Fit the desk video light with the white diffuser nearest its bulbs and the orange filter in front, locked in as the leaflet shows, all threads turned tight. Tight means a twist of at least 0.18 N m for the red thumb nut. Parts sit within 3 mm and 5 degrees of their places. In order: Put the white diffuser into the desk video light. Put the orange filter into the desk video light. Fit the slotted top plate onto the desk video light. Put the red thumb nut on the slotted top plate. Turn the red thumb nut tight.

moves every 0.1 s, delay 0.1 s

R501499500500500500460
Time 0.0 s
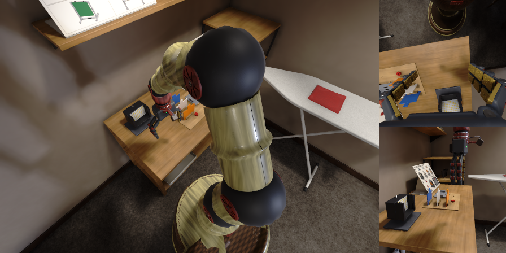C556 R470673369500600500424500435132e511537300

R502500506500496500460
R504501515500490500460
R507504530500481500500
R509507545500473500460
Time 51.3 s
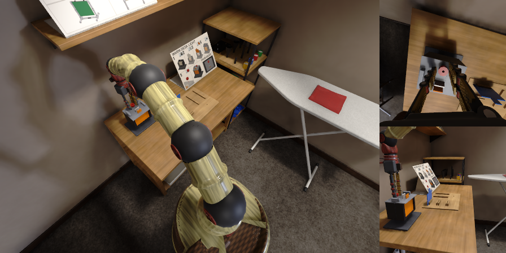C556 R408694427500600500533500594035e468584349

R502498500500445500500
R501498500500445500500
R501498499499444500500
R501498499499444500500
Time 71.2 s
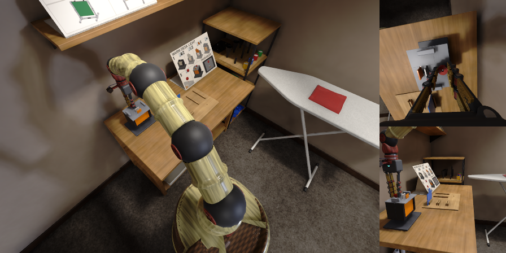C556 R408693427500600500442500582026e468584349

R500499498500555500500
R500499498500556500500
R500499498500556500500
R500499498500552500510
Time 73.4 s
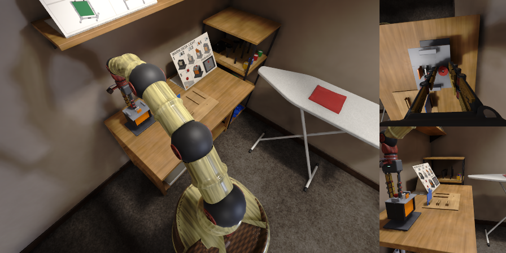C556 R408694427500600500422500563035e468584349

R501498500499443500500
R501498499499443500500
R501498499500443501500
R502498499500443501500
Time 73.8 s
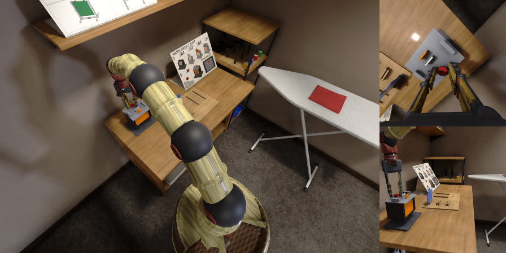C556 R408693427500600500401500486035e468584349

R502498500500443500500
R501498500500443500500
R501499499500443500500
R501499499500446500482
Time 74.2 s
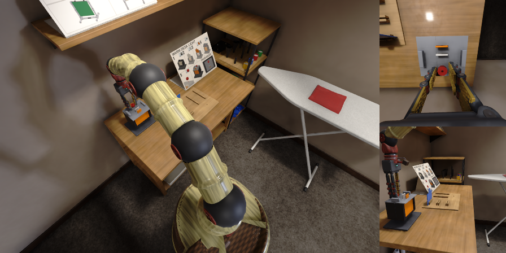C556 R408693427500600500443500418035e468584349

R501498499500462500500
R501498500500480500500
R502498500500492500500
hold
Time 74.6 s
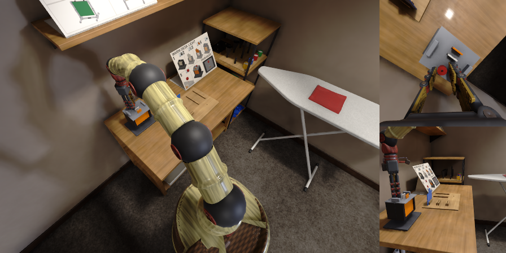C556 R408693427500600500495500400035e468584349

R501498499
hold
hold
hold
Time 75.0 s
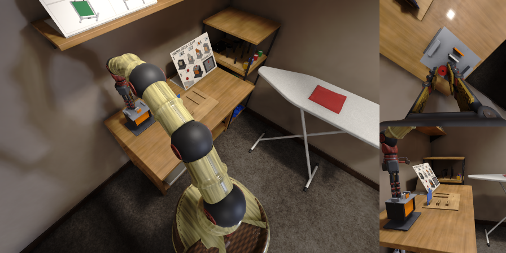C556 R408694427500600500498500400026e468584349

R501498498500521500500
R501498498500543500500
R501498498500553500500
R501498498500553500500
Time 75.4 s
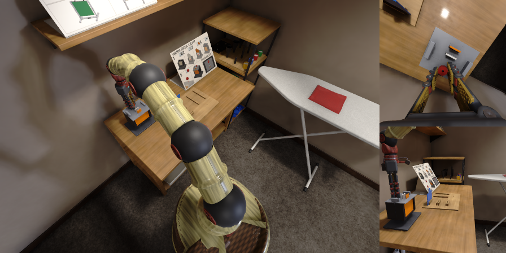C556 R408694427500600500470500405025e468584349

R501498498500554500500
R501498498500554500500
R501498498500554500500
R501498498500554500500
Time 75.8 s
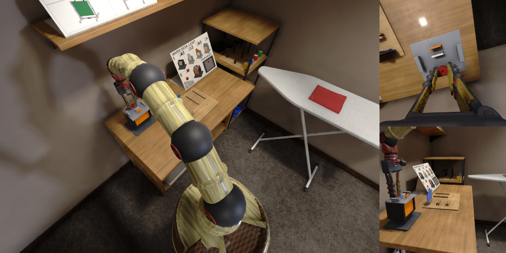C556 R408694427500600500413500452025e468584349

R501498498501554500500
R501498498501554500500
R501498498500554500500
R501498498500554500500
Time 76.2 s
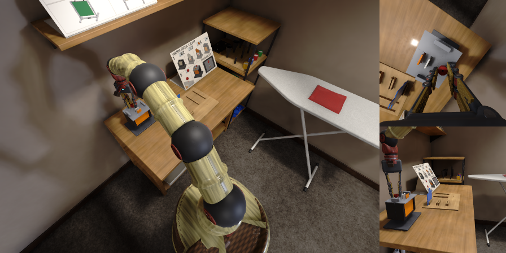C556 R408694427500600500403500525025e468584349

R501498498500553500500
R501498498500553500500
R501498498500550500500
R501498498500546500500
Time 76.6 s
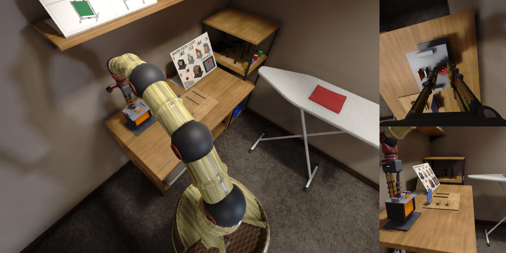C556 R408694427500600500447500585025e468584349

R501498498500539500500
R501498498500532500500
R501498498500526500500
R501498498500520500500
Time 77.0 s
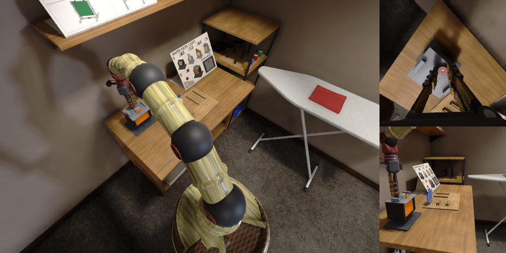C556 R408694427500600500501500600025e468584349

R501498498500512500500
hold
hold
R501498498500501500512
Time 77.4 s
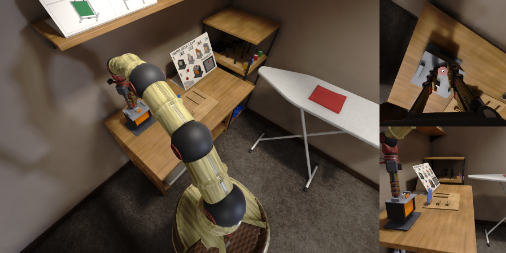C556 R408694427500600500518500598025e468584349

R501497498
hold
hold
hold
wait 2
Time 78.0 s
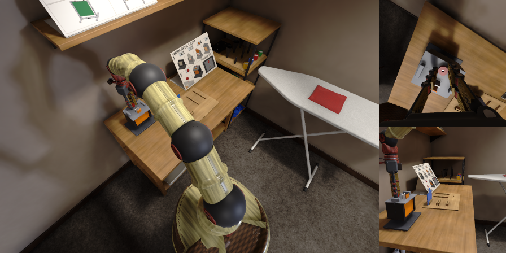C556 R408693426500600500519500598033e468584349

hold
hold
hold
hold
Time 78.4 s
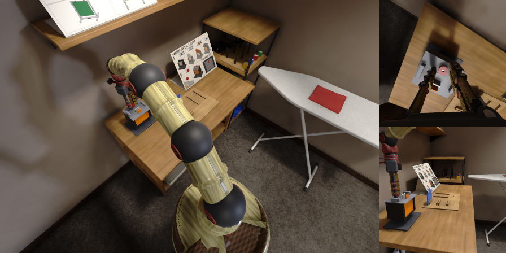C556 R408693427500600500519500598037e468584349

R501486499
R502473499
R504461496
R509461490
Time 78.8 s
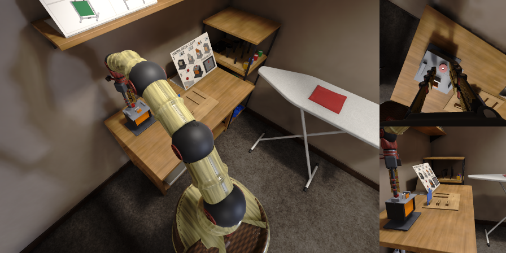C556 R408687426500600500519500598037e469582348

R516467481
R523477472
R526485467
R524487469
